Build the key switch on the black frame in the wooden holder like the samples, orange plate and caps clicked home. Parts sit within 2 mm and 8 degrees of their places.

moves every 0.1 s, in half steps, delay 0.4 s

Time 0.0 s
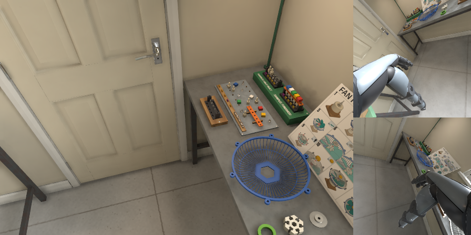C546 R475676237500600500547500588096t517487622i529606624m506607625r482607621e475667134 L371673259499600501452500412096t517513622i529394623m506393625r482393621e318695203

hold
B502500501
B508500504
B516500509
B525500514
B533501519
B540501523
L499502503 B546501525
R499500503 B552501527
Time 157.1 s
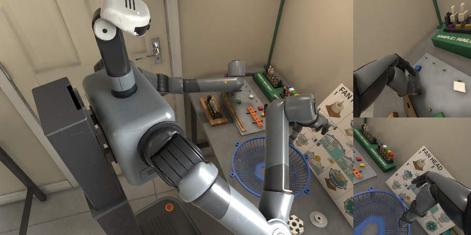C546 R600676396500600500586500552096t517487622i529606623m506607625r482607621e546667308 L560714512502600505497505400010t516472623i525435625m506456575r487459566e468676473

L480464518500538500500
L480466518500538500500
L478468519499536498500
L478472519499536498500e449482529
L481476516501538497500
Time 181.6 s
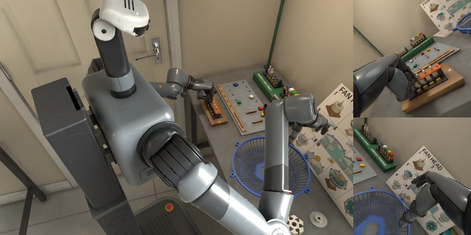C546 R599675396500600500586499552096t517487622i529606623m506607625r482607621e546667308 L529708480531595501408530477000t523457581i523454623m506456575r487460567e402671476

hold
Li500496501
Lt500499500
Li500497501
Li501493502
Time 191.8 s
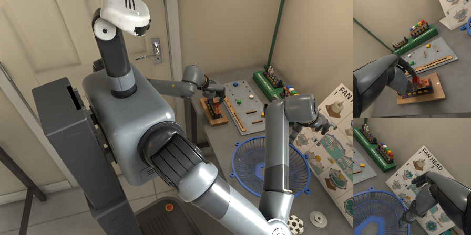C546 R600676396500600500586500552096t517487622i529606623m506607625r482607621e546667308 L533701468504600501414504450005t516469623i525439625m506455563r487458557e426676482

Lt503492498r500499500
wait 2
L500502500
L500508500502498499500
L502512499502496499500
L502512499500496500500
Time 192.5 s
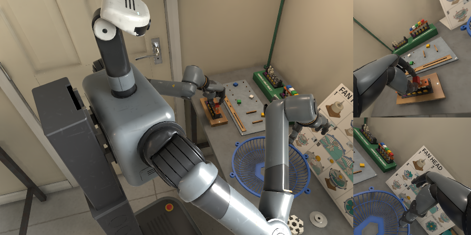C546 R600675396500600500586500552096t517487622i529606623m506607625r482607621e546667308 L533702468504600501414504450006t517469623i525439625m506455563r486457557e426676482

L500510500
L498510501
L498510501
L500508500
hold
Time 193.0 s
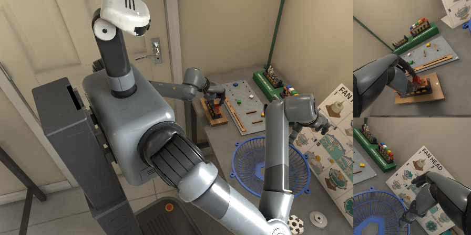C546 R600675396500600500586500552096t517487622i529606623m506607625r482607621e546667308 L534704468504600502415504448006t517469623i525439625m506455563r486457557e426677481

hold
hold
Lt501496499i500504499
Lt500501500i500501500
Li500499500
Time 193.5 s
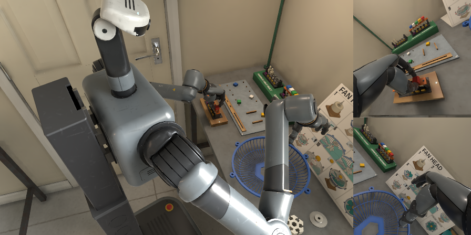C546 R600675396500600500586500552096t517487622i529606623m506607625r482607621e546667308 L534706468504600502415504448006t517469623i525439625m506455563r486457557e426677481

Lt500501500i500498500
Lt500502500i500498500
Lt500503500i500497500
Lt500504500i500497500
Li500497500m500501505r500502504
Li500497500m500502507r500502506
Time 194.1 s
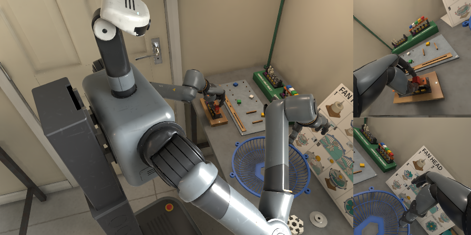C546 R600675396500600500586500552096t517487622i529606623m506607625r482607621e546667308 L534706468504600502415504448008t516471623i525437625m506455563r486457557e426677481

Lm500502507r500502507
L500494500m500500506r500501506
L500484500m500499504
L506478499500502500500m500499503
L518480500501508502500r500500501
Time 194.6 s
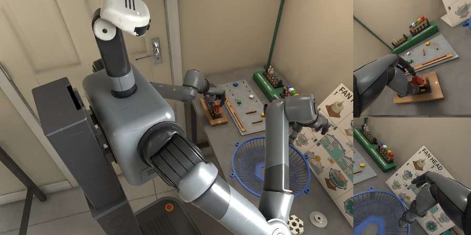C546 R600675396500600500586500552096t517487622i529606623m506607625r482607621e546667308 L534706468504600502415504448014t516475623i525434625m506456568r487459560e426677481

L538488500501514502500m500500501
L562496499500516500500
L581502497499516498500
L593508495499516498500
L598514496500514500500
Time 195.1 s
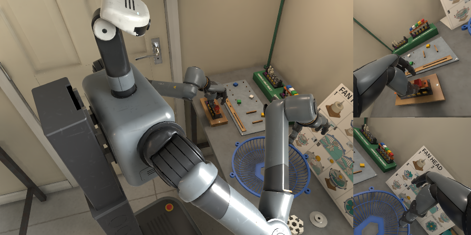C546 R599675396500600500586500552096t517487622i529606623m506607625r482607621e546667308 L535702468504600502414504450014t516475623i525432625m506456574r487460566e428676482

L598518497500514500500
L598520496499516498500
L598524496501516497500e577484490
L596526496501516497500
L588528498499514498500
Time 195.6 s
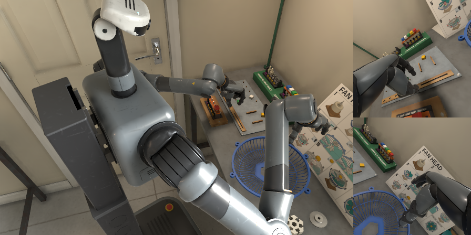C546 R600675396500600500586500552096t517487622i529606623m506607625r482607621e546667308 L557703467503600501407504463014t516475623i525432625m506456575r487460566e447676483

L572528497499514498500
L547528497501516497500
L524524500501512497500
L507516501
L500508500
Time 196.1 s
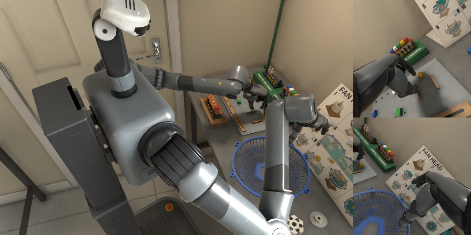C546 R600676396500600500586500552096t517487622i529606623m506607625r482607621e546667308 L585710466503600500403503477014t516475623i525432625m506456575r487460566e472671477

hold
L500502500
hold
hold
hold
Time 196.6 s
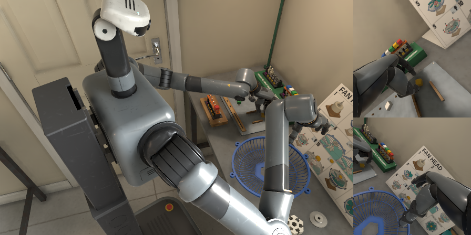C546 R600675396500600500586500552096t517487622i529606623m506607625r482607621e546667308 L589715466504600501401504484014t516475623i525432625m506456575r487460566e474671476

L500508500498502501500
L500518500498504501500
L500518500
L500516500
L500512500
L500510500
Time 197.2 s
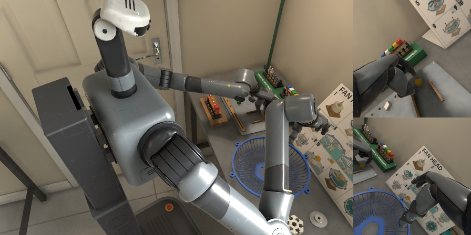C546 R600675396500600500586500552096t517487622i529606623m506607625r482607621e546667308 L590715466504600500401504484014t516475623i525432625m506456575r487460566e474671476

hold
hold
Lt501498500i500502500
Lt501496499i500504499
L498500501t501492498i499507498m500500497r500500497
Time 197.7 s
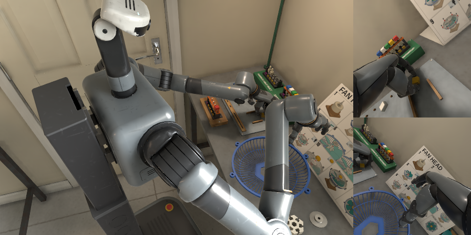C546 R599675396500600500586500552096t517487622i529606623m506607625r482607621e546667308 L590719466504600500401504486014t516475623i525432625m506456575r487460566e474671475

Li500507498
Lm500500497r500500497
Lm500500497r500500497
Lt501497500m500500497r500500497
L500498500t501496500m500500497r500500497
L502492499m500500497r500500497
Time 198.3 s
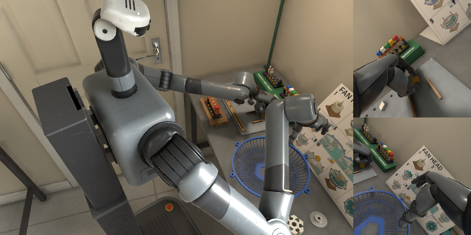C546 R600676396500600500586500552096t517487622i529606623m506607625r482607621e546667308 L589720466504600500401504486007t517470622i525438623m506456572r487460564e474672475

L500482500i500504499m500500497
L487474502500494500500t501495499m500500497r500499498
L470470503500488500500m500500497r500499498
L447466505500486500500t500495499
L425464509500484500500m500499498r500499499
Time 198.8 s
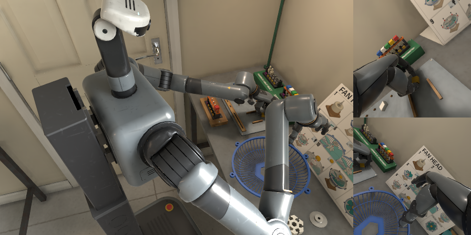C546 R600675396500600500586500552096t517487622i529606623m506607625r482607621e546667308 L590719466504600500401504486006t517469623i525438623m506456568r487460560e474671475

L410468512501484502500i500505499e425508529
L404470513501486502500t501496499r500498499
L401472512499486503500
L399474511499486503500
L399478511501486502500
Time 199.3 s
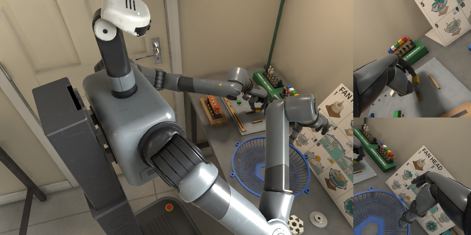C546 R600676396500600500586500552096t517487622i529606623m506607625r482607621e546667308 L579711467505600500403504476006t517469623i525438624m506456564r487459557e465674479

L399480511501486502500
L406484512501486502500
L416488509499486503500
L437494508499486503500
L461500506501486502500
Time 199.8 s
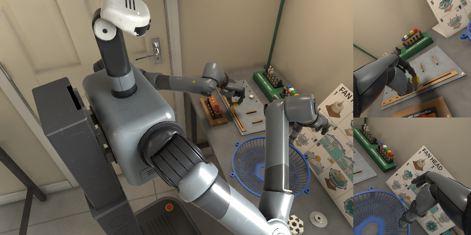C546 R600676396500600500586500552096t517487622i529606623m506607625r482607621e546667308 L552703470504600501407505463006t516469623i525438624m506455563r486457556e442675485

L483504501501490502500
L496508500t502495499
hold
hold
L500500500
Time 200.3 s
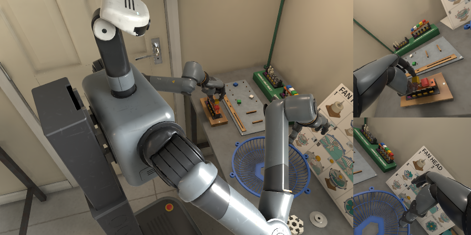C546 R599675396500600500586500552096t517487622i529606623m506607625r482607621e546667308 L533701472504600502413504450006t516469623i525438624m506455563r486457556e424674484

hold
hold
L500502500
L498508501500502500500e495494504
L498512501
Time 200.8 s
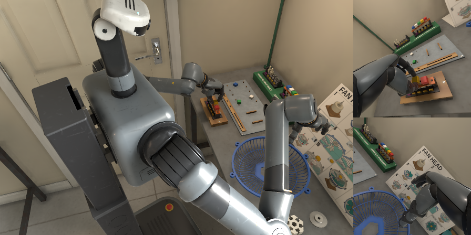C546 R600675396500600500586500552096t517487622i529606623m506607625r482607621e546667308 L532702472503600502414504450006t517469623i525438624m506455563r486457556e424674483

L498512501
L499510498
L499510498
L500508500
L500506500
hold
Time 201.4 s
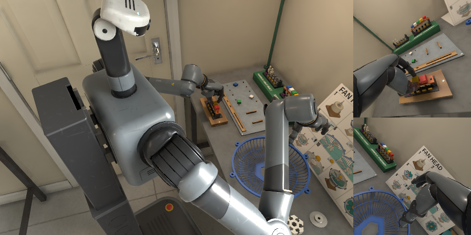C546 R600675396500600500586500552096t517487622i529606623m506607625r482607621e546667308 L532704473503600502413504450006t517469623i525438624m506455563r486457556e423674484

hold
Lt500495499
Lt500498500i500502500
Lt500501500i500499500
Li500499500
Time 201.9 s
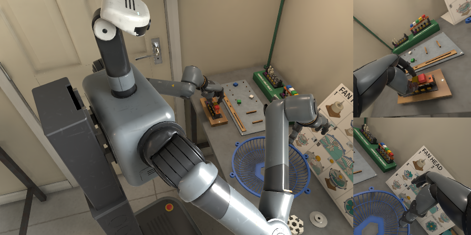C546 R600675396500600500586500552096t517487622i529606623m506607625r482607621e546667308 L532705472503600502413504450006t517469623i525438624m506455563r486457556e423674483

Lt500502500i500498500
Lt500502500i500498500
Lt500502500i500498500
Lt500503500i500498500m500501504r500501503
L500498500m500502507r500503506
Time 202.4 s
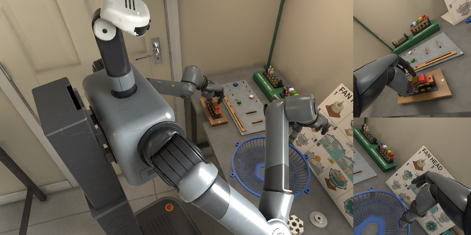C546 R600675396500600500586500552096t517487622i529606623m506607625r482607621e546667308 L532705472503600502413504450008t517470623i525437624m506455563r486457556e423674483

L509474505500504500500t500502500i500498500m500501508r500503507
L522442514500510500500i500499501m500500506r500502506
L545444525500512500500i500499501m500499505r500500505
L566472535500512500500
L578504543499512498500t500501501
L581530545499514498500
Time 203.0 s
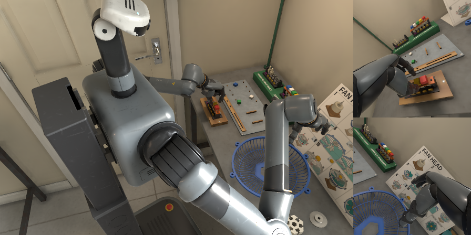C546 R599675396500600500586500552096t517487622i529606623m506607625r482607621e546667308 L534699474503600502412504453013t517474623i525433625m506457571r487460563e426672485

L579548544499514498500
L577560545499512498500
L564564536501512497500
L544562523501512497500
L524546513501510497500
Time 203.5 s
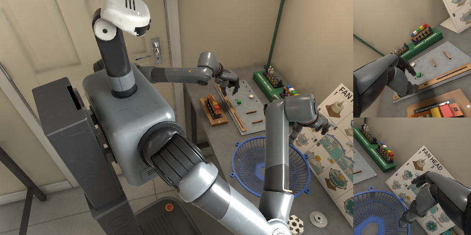C546 R600675396500600500586500552096t517487622i529606623m506607625r482607621e546667308 L554701485503600501407503464015t517475624i525433625m506456575r487459566e441671488

L507524505
L500508500
L499504498
hold
hold
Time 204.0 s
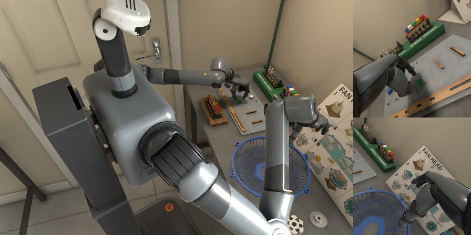C546 R600676396500600500586500552096t517487622i529606623m506607625r482607621e546667308 L565714491504600500404504473014t517475624i525433625m506456575r487459566e449671487

hold
L498510501
L498518501501502502500
L499520498
L502516499
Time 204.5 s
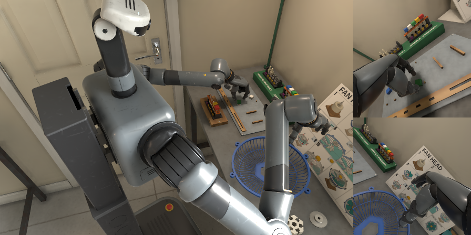C546 R600676396500600500586500552096t517487622i529606623m506607625r482607621e546667308 L565715491504600501404504473014t517475624i525433625m506456575r487459566e449672486

L500514500
L498508501
hold
L500504500
L500504500
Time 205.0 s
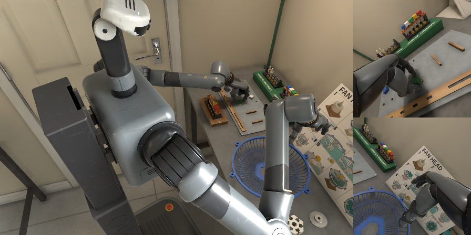C546 R600676396500600500586500552096t517487622i529606623m506607625r482607621e546667308 L565719491503600501404503474014t517475624i525433625m506456575r487459566e450673485

hold
Lt500498499i500502499
L500502500
L500500500t500496500i499504500
L500498500t500496500
Lt500496500i499504500
Lt500496500i499505500
Lt500496500i499505500
Lt501498499i500502499
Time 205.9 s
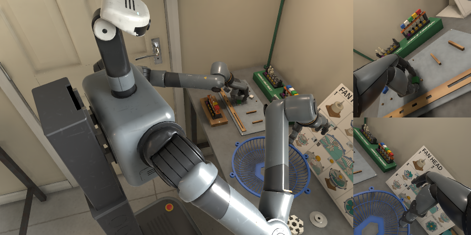C546 R600676396500600500586500552096t517487622i529606623m506607625r482607621e546667308 L565719491503600501404503474010t517472623i525436625m506456575r487459566e450673485

Lt501494498i499506497m500500498r500500498
Lt501493498i499507497m500500497r500500497
L500498500t501492498
L500494500m500500497r500500497e499492507
L497486499m500500497r500500497
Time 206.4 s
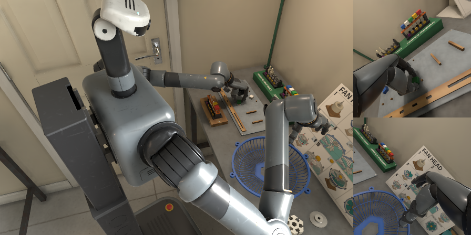C546 R600675396500600500586500552096t517487622i529606623m506607625r482607621e546667308 L565719491503600501404504474006t517470623i525439625m506456574r487459566e449673485

L487472495500494500500m500500497
L471462490500488500500m500500497r500500497
L446458479500486500500
L427456473500486500500m500500497r500499497
L419458470500486500500
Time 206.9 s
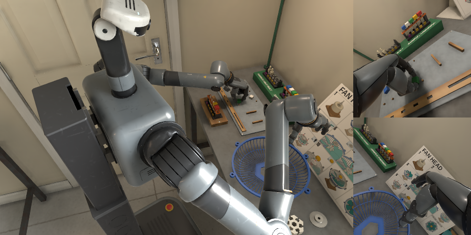C546 R600676396500600500586500552096t517487622i529606623m506607625r482607621e546667308 L564716490504600501404504472005t516469623i525439625m506456569r487459561e448672486

L419462470498486501500m500500497r500499498
L418468468498486501500
L421474469501486502500
L438482476501486502500
L459490484499488503500e471496496
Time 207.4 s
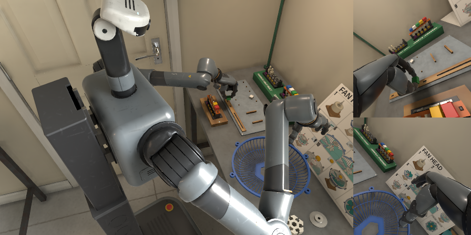C546 R599675396500600500586500552096t517487622i529606623m506607625r482607621e546667308 L548706484504600502408505461005t516469623i525439625m506456566r487458558e436672487

L481500493499492503500
L495506498
hold
L500502500
hold
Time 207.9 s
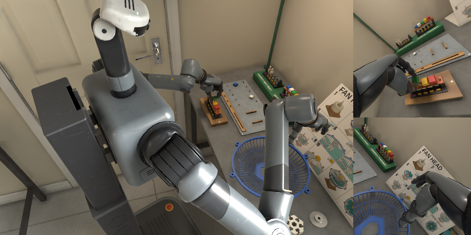C546 R599675396500600500586500552096t517487622i529606623m506607625r482607621e546667308 L531701478504600502414504450005t516469623i525439625m506456564r487458557e421672485

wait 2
L500502500
L497506499500496500500
L497510499500494500500
L499512498
L500512500
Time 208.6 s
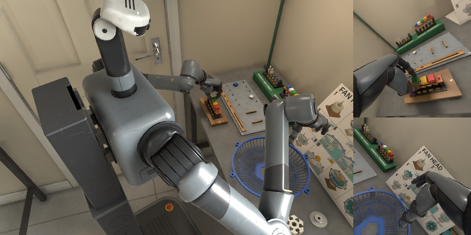C546 R600675396500600500586500552096t517487622i529606623m506607625r482607621e546667308 L531702478503600502414504450005t516469623i525439625m506456564r487458557e421672485

L500510500
L500510500
hold
hold
hold
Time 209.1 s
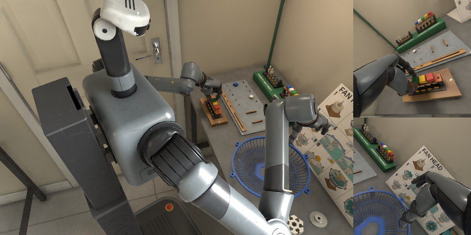C546 R600675396500600500586500552096t517487622i529606623m506607625r482607621e546667308 L531704478503600502415504447005t516469623i525439625m506456564r487458557e421673483

Lt501496499i499504499r500499500
Lt500499500i500501500r500499500
Lt500501500i500499500r500501500
Lt500502500i500499500r500501500
Lt500502500i500498500
Lt500503500i500497500
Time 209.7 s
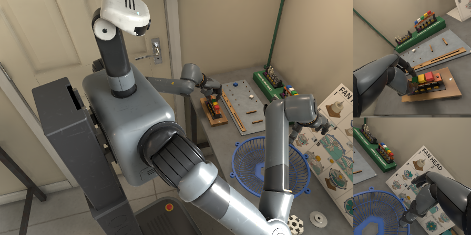C546 R600675396500600500586500552096t517487622i529606623m506607625r482607621e546667308 L531705478503600502415504447006t516469623i525439625m506456564r487458557e421673483

Lt500503500i500497500
Li500497500m500501505r500501504
Lt501502500m500501507r500501505
Li500498500m500501507r500501507
L500498500m500499506r500500506
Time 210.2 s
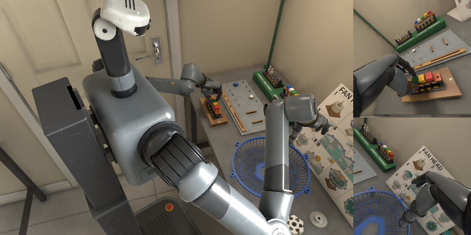C546 R600675396500600500586500552096t517487622i529606623m506607625r482607621e546667308 L531705478503600502415504447010t516472623i525436625m506456564r487458557e421673483

L500494500m500499504
L505486502500506500500
L514476507500522500500r500500501
L533472513500534500500m500500501
L555478523500536500500
